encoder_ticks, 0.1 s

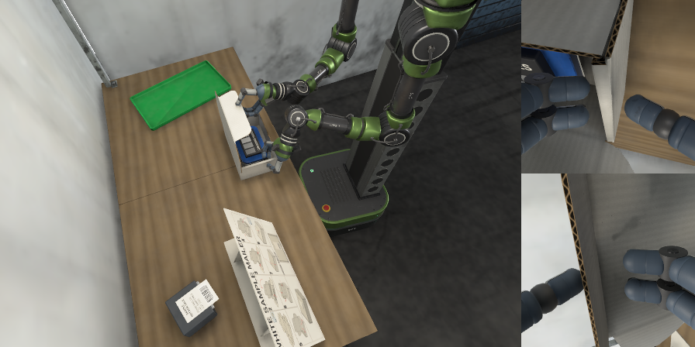R joints -40 -9 108 -117 -36 -73, 560 5 242, 95 8 -29, -29 -3 -96, 26, tips 0 -24 129, 12 19 130, -12 19 130. L joints -18 -11 115 -37 -87 -63, 496 154 73, 53 -17 -83, 3 98 -19, 23, tips 0 20 129, 12 -21 130, -12 -20 130. Torso joints 709. Base. Camera 625 822 1114, -8 -51 -86, -97 23 -5
1594,1941,3280,717,1635,1218,26,0,-24,129,12,19,130,-12,19,130,1839,1927,3353,1622,1064,1335,23,0,20,129,12,-21,130,-12,-20,130,709,0,0,2048

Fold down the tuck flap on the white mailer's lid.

1571,1918,3337,802,1634,1120,36,0,-29,129,12,25,131,-12,25,130,1860,1942,3418,1629,1011,1272,32,0,25,130,12,-25,131,-12,-24,131,709,0,0,2048
